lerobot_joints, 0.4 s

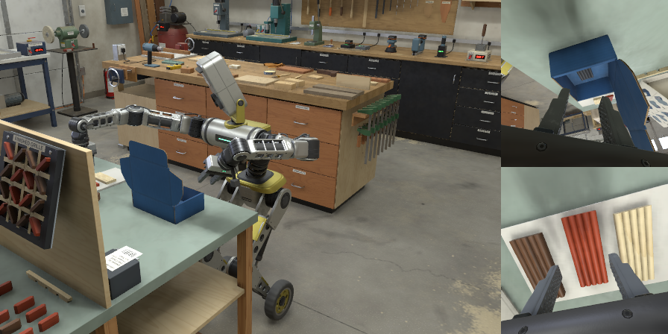R joints 110 49 -110 55 -77 93 -82, 539 -433 867, 1 0 -100, -100 7 -1, 63. L joints 122 57 -110 84 -34 79 -96, 470 212 978, 0 -70 -71, 86 -36 35, 40. Torso joints 234. Base. Camera 1608 1257 1650, -74 -56 -37, -60 80 1
{"right_j1.pos": 109.9, "right_j2.pos": 49.0, "right_j3.pos": -109.8, "right_j4.pos": 55.0, "right_j5.pos": -76.7, "right_j6.pos": 93.2, "right_j7.pos": -82.1, "right_grip.pos": 57, "left_j1.pos": 121.7, "left_j2.pos": 56.9, "left_j3.pos": -109.8, "left_j4.pos": 83.7, "left_j5.pos": -33.5, "left_j6.pos": 79.4, "left_j7.pos": -95.8, "left_grip.pos": 36, "t1.pos": 234.3, "forward.pos": 0.0, "left.pos": 0.0, "turn_left.pos": 0.0}

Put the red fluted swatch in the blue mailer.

{"right_j1.pos": 107.4, "right_j2.pos": 50.8, "right_j3.pos": -109.9, "right_j4.pos": 57.9, "right_j5.pos": -77.3, "right_j6.pos": 90.0, "right_j7.pos": -80.4, "right_grip.pos": 55, "left_j1.pos": 121.7, "left_j2.pos": 56.9, "left_j3.pos": -109.8, "left_j4.pos": 83.7, "left_j5.pos": -33.5, "left_j6.pos": 79.4, "left_j7.pos": -95.8, "left_grip.pos": 36, "t1.pos": 234.3, "forward.pos": -0.2, "left.pos": 0.0, "turn_left.pos": 0.0}
